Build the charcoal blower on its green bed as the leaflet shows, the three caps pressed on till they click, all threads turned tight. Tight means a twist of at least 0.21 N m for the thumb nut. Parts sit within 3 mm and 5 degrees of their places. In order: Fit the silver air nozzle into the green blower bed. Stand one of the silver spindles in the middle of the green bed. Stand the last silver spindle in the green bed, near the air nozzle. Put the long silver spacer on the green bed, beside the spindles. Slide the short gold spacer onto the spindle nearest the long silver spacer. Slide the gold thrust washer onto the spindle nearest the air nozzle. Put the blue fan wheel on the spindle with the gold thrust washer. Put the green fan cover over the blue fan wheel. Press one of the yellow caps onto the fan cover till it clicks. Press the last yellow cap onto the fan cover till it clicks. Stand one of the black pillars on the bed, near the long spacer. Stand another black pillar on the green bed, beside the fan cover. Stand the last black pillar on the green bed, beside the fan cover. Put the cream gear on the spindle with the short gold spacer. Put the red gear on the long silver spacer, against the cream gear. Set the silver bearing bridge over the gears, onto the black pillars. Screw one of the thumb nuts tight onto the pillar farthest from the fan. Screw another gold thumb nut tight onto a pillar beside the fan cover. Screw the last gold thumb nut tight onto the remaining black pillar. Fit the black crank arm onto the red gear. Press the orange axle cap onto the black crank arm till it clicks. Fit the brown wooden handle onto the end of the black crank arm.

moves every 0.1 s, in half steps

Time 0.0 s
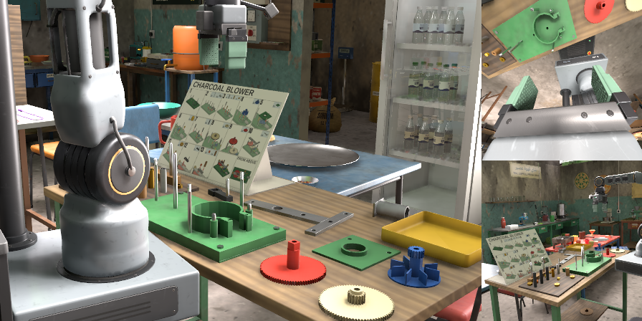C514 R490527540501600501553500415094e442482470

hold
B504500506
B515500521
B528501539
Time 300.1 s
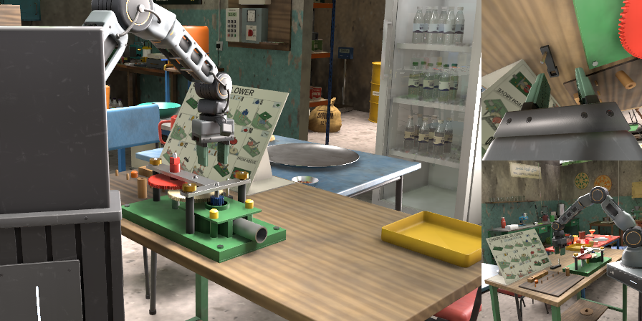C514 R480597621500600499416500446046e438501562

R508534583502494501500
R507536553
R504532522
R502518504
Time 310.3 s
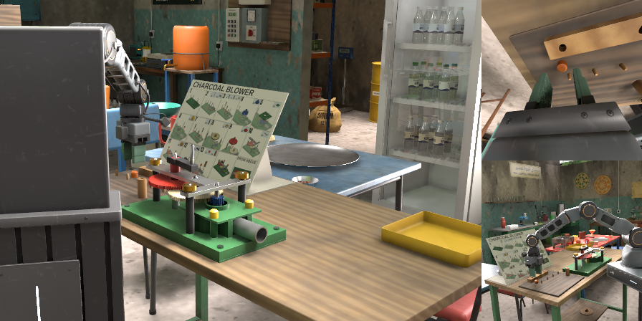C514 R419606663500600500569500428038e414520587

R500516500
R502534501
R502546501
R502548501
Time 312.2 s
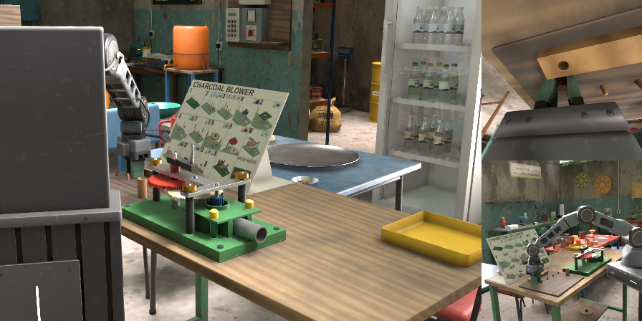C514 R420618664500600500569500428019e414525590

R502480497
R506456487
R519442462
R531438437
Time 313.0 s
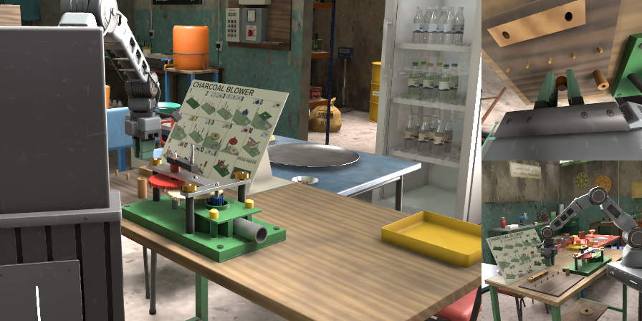C514 R432597639500600501569501428019e418501571

R545458410
R545458410
R545458410
R545458410
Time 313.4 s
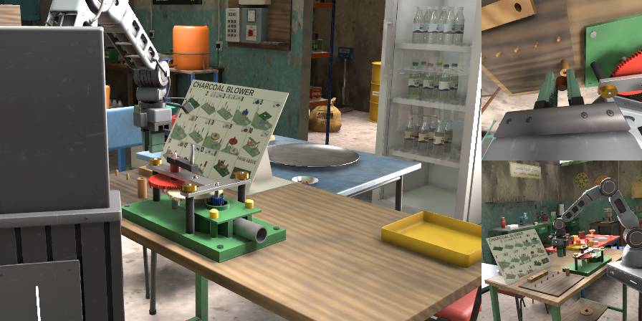C514 R442588619500600501569501428019e419491554

R545458410
R545458410
R543460408
R545460410
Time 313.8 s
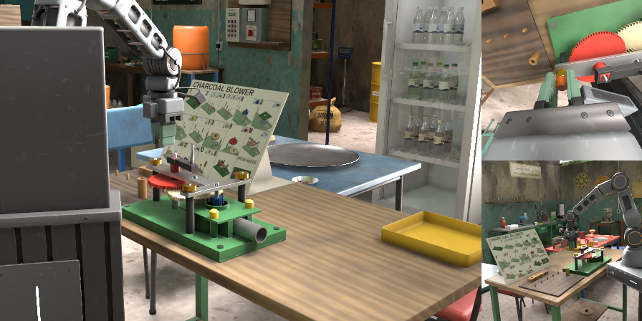C514 R452579599500600501569501428019e417484537

R544466411
R541478419
R527498446
R513516475
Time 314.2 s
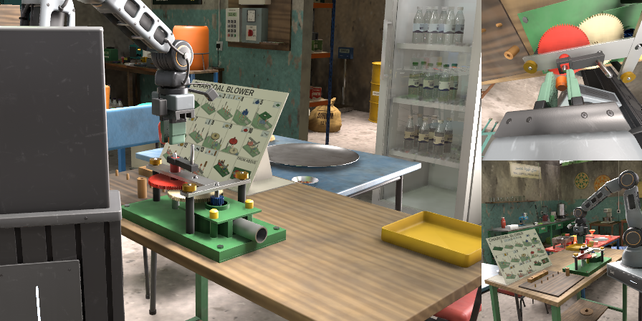C514 R460576585500600501569500428019e414482527

R506516492
hold
hold
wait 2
R502506501
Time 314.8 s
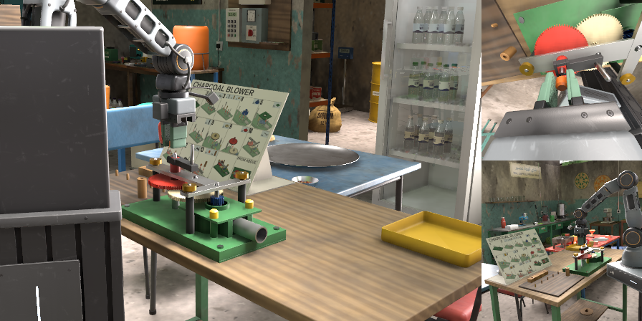C514 R460577584501600500569500428019e414482528

R502512501
R500514500498500499500
R500514500
R500516500
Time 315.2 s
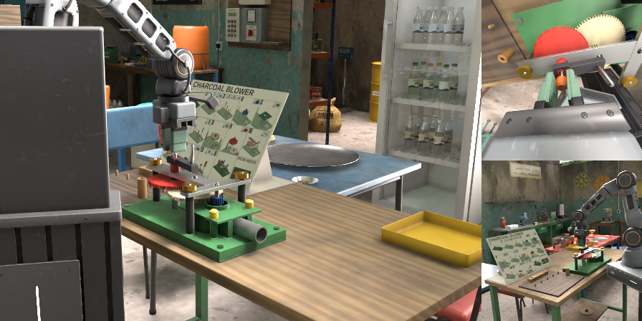C514 R460580584501600499569499428019e416483529

R500516500
R500514500
R500514500
R498512499
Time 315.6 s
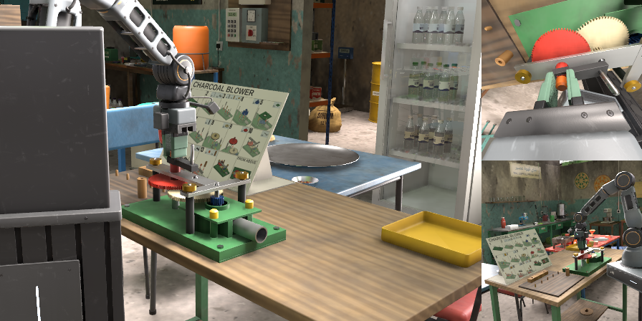C514 R461583584501600500569499428019e417483531

R498512499
hold
hold
R498506499
R498500499
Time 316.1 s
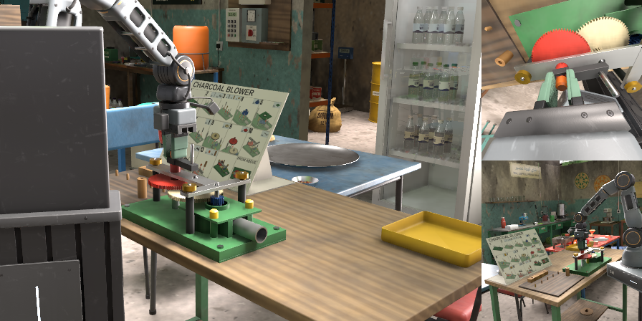C514 R461583584501600500569499428019e417483531

R498498499
hold
R498496499
hold
hold
R498496499500500500510
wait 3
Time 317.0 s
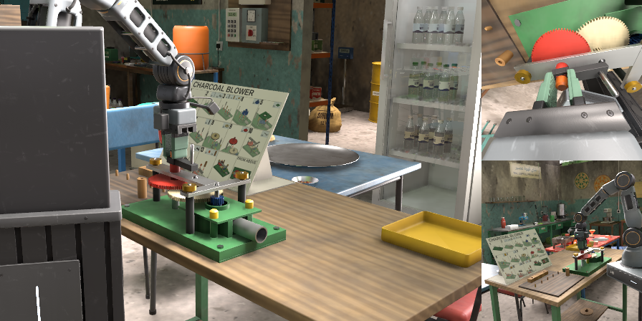C514 R461583584501600500569499428026e417483530

hold
hold
hold
hold
R499480502
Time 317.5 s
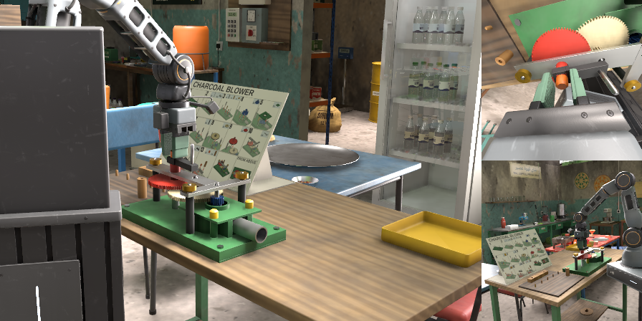C514 R460582584501600500569499428029e417483530

R493462507500500500515
R470470533
R449492564
R438518576499500502500
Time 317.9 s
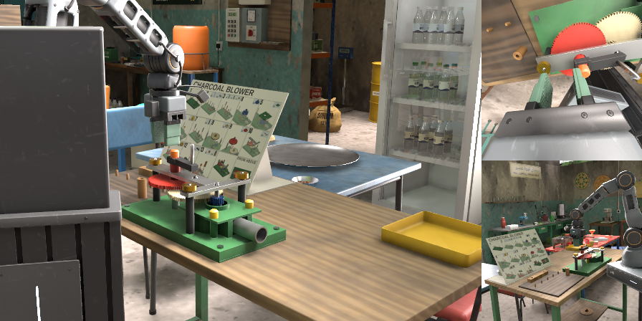C514 R452578594501600500569499428042e415483530

R437532578
R438542576
R440550573
R449560564
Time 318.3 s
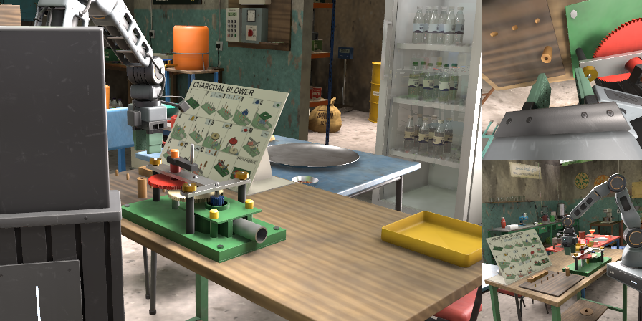C514 R439588610501600499569499428044e417486544

R458566551
R475558529
R492540512
R499522502
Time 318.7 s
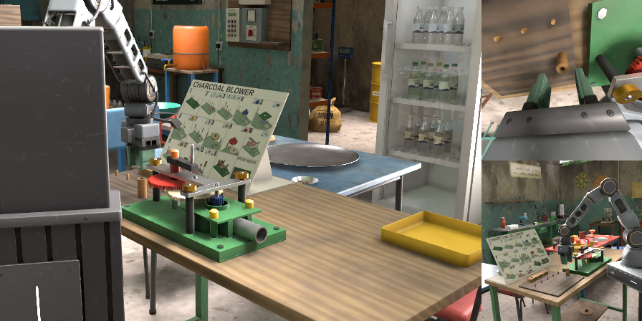C514 R434598615500600499569499428044e418491555

hold
R500502500
hold
hold
R502516501
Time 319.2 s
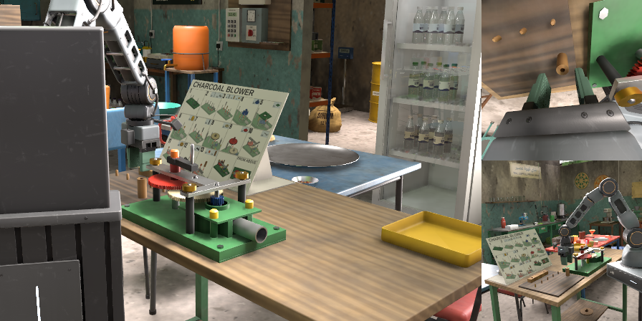C514 R434599615500600500569500428044e418491555

R503534499
R503546499
R501548498502500501500
R500536500
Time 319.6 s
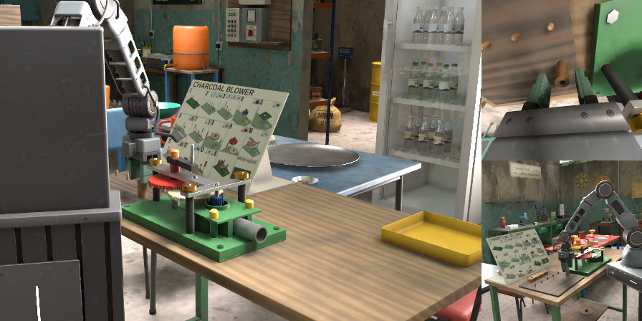C514 R435608615500600500569500428044e420494561

R500520500
R500508500
hold
hold
R500500500500500500495
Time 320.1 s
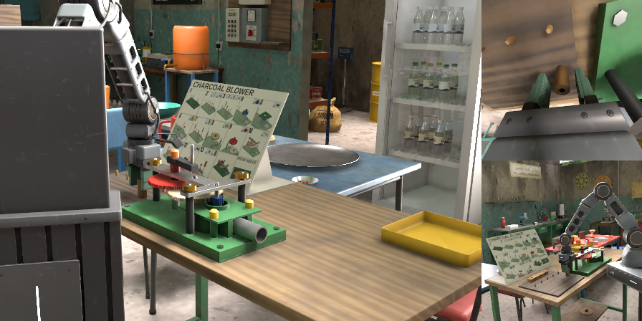C514 R435611615500600500569500428044e420495563

hold
hold
R500500500500500500495
hold
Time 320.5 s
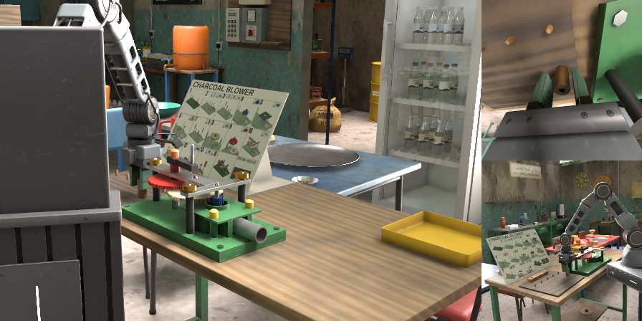C514 R435611615500600500569501428034e420495563

R500500500500500500495
hold
R500500500500500500495
hold
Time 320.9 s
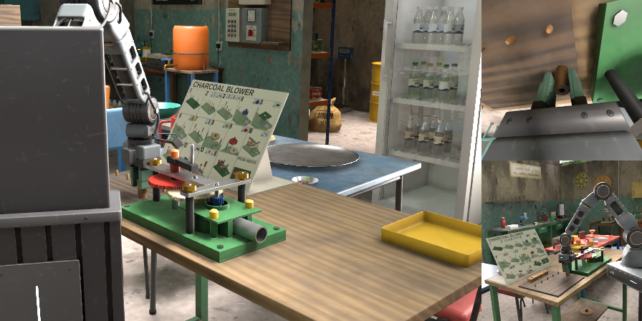C514 R435611615500600501569501428024e420495563

R500500500500500500495
hold
R500500500500500500495
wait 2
R500484500
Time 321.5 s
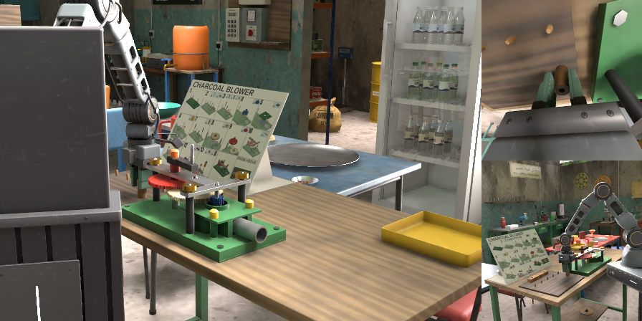C514 R435611615500600500569500428023e420495563

R500464500
R500446500
R501436498
R505420493
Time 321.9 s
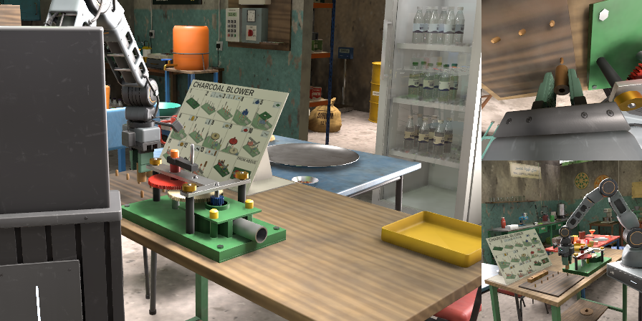C514 R435600615500600501569501428023e418491556

R512410486
R524410473502500501500
R533418462501500503500
R541428451501500503500
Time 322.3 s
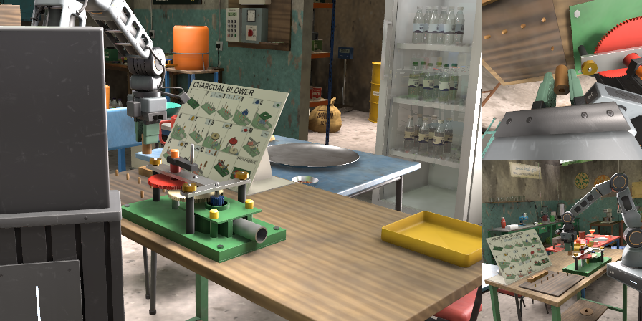C514 R441578608499600502569502428023e416485541

R547438445
R552446439502500501500
R556452436501500503500
R557456435
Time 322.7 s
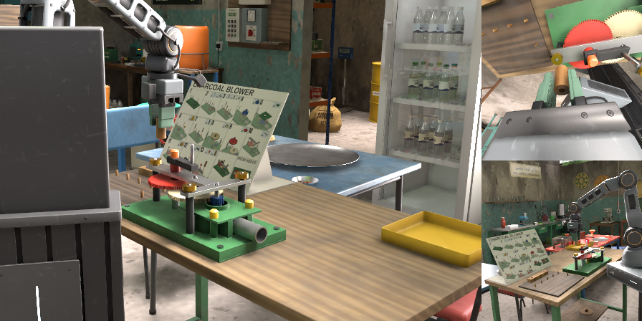C514 R453566595497600503569505428023e413482528

R558458433500500500500
R559460431502500501500
R558462433
R559468436500500500500
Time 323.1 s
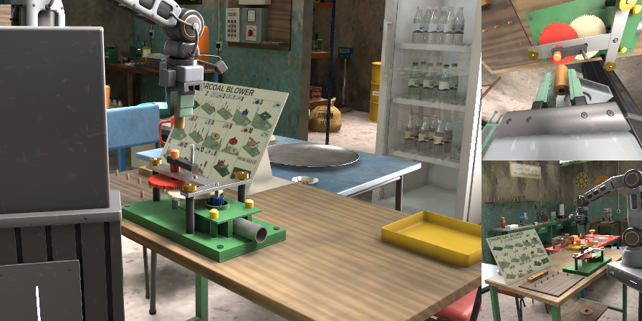C514 R466557580496600505569506428023e410482521

R552480441500500500500
R534500461
R516516484
R505518496
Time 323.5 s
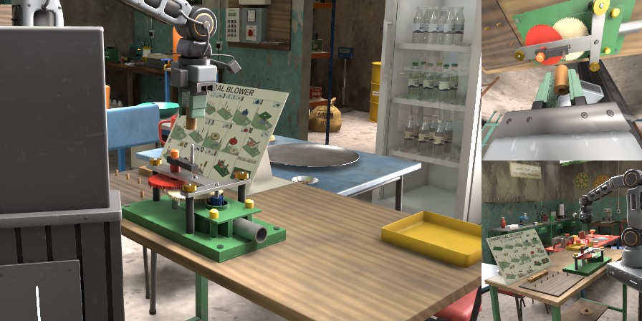C514 R472558573496600504569506428023e410482521

hold
R500502500
hold
hold
R504506498
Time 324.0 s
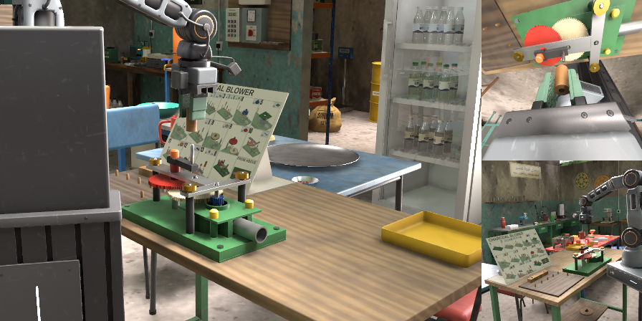C514 R472558573496600505569506428023e410482521

R505512496
R504524498
R500532500
R499530502
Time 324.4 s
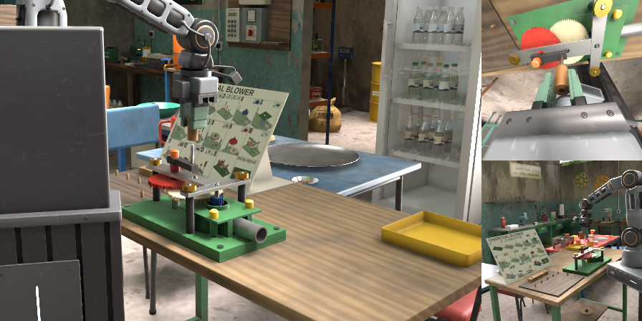C514 R473564572496600504569506428023e412482522

R499522502
R499520502
R499524502
R499538502
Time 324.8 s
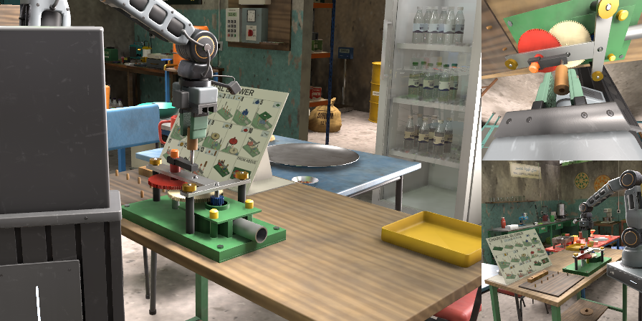C514 R473570572496600504569506428023e413482524

R499548502
R499540502
R499524502
R497510501
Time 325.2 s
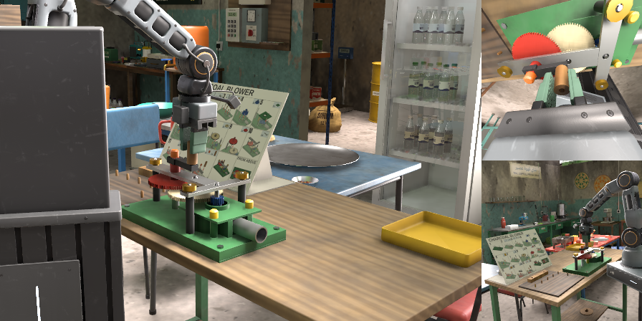C514 R472577573496600504569506428023e417482526

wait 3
R500500500500500500510
R500500500500500500509
hold
hold
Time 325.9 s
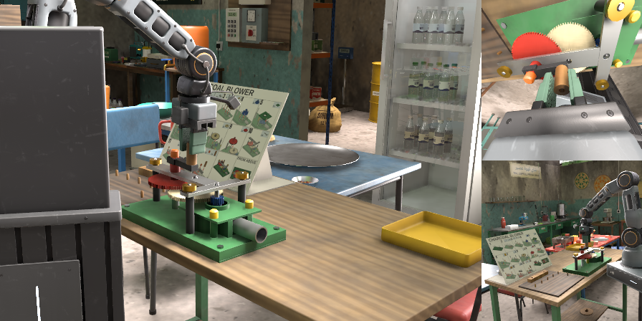C514 R472577573496600504569506428023e417482526

hold
hold
hold
hold
R500482500
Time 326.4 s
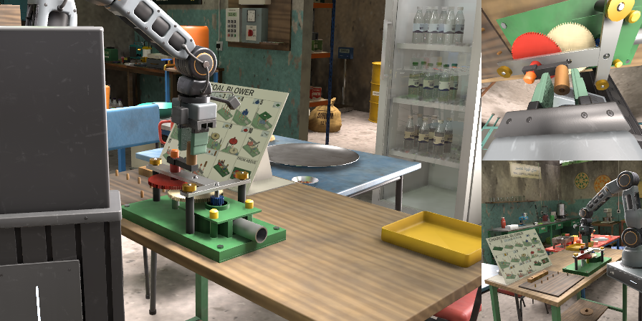C514 R472577573496600504569506428032e417482526

R500462500500500500540
R495440494498500499540
R487424487498500499540
R470424472497500498540
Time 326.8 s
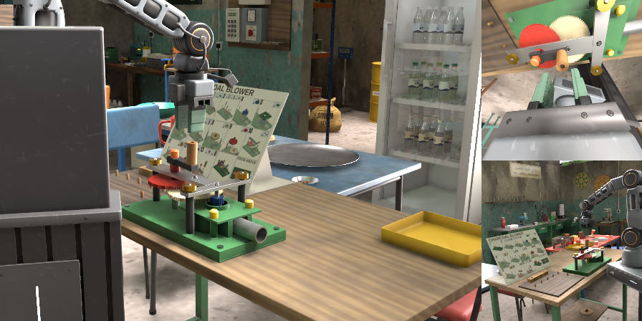C514 R470563571497600504569505428035e410482521

R456438458495500497540
R447456449495500497540
R446472448497500498540
R459484460497500498537
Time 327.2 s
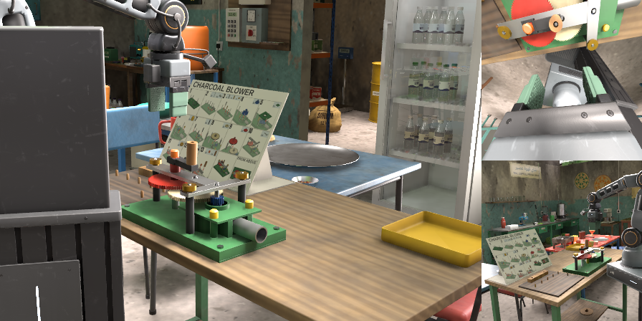C514 R459553560500600501569501428071e395484510

R475492476
R488498489
R496498495499500502500
hold
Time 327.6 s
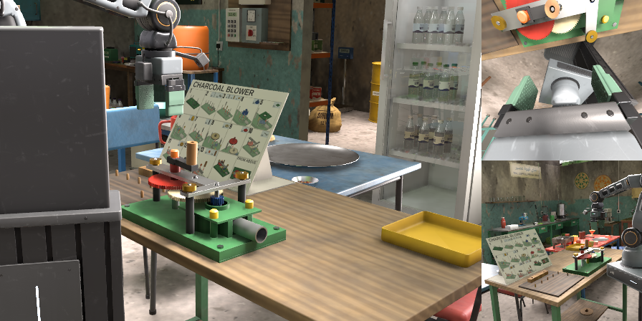C514 R457553557500600500569500428094e391485506

hold
hold
hold
hold
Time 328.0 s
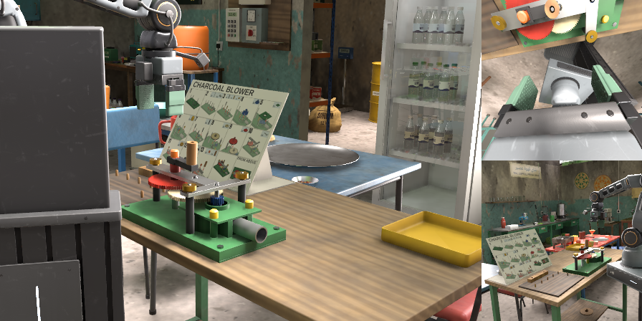C514 R457553558500600500569500428094e391485506

hold
hold
hold
hold
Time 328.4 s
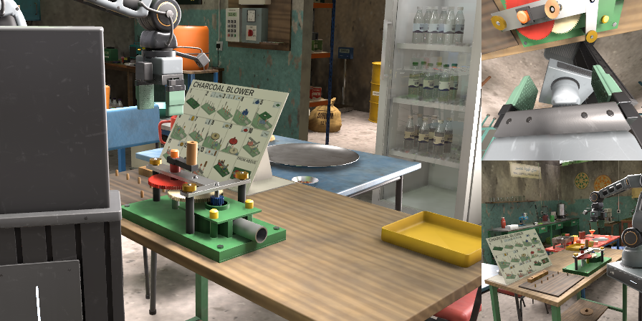C514 R457553558500600500569500428094e391485506

done
